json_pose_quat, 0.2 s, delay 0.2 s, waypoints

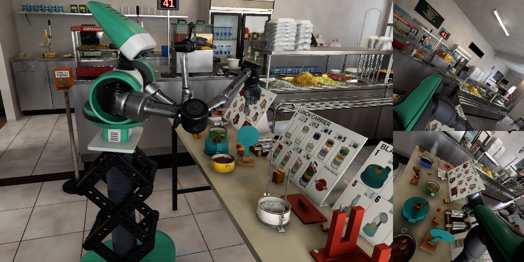R 559 16 281, 2 0 -100, 29 96 1, 96, tips 15 -27 114, 21 121 115, 4 122 116, -13 122 112, -28 117 92. L 404 380 531, 90 40 -17, 36 -91 -21, 96, tips 15 12 123, 21 -106 124, 4 -106 125, -13 -107 122, -28 -104 102. Base. Camera 292 -1260 646, 3 94 -35, 100 -2 2
{"right": {"position": [0.559, 0.016, 0.281], "rotation": [0.009, 0.146, 0.989, 0.003], "gripper": 0.096, "thumb": [0.015, -0.027, 0.114], "index": [0.021, 0.121, 0.115], "middle": [0.004, 0.122, 0.116], "ring": [-0.013, 0.122, 0.112], "little": [-0.028, 0.117, 0.092]}, "left": {"position": [0.404, 0.380, 0.531], "rotation": [0.201, -0.761, -0.076, -0.613], "gripper": 0.096, "thumb": [0.015, 0.012, 0.123], "index": [0.021, -0.106, 0.124], "middle": [0.004, -0.106, 0.125], "ring": [-0.013, -0.107, 0.122], "little": [-0.028, -0.104, 0.102]}, "base": [0.000, 0.000, 0.000]}

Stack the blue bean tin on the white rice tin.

{"right": {"position": [0.556, 0.050, 0.281], "rotation": [0.006, 0.140, 0.990, 0.000], "thumb": [0.015, -0.026, 0.115], "ring": [-0.012, 0.121, 0.113], "little": [-0.029, 0.118, 0.092]}, "left": {"position": [0.404, 0.379, 0.531], "rotation": [0.202, -0.762, -0.076, -0.610]}}
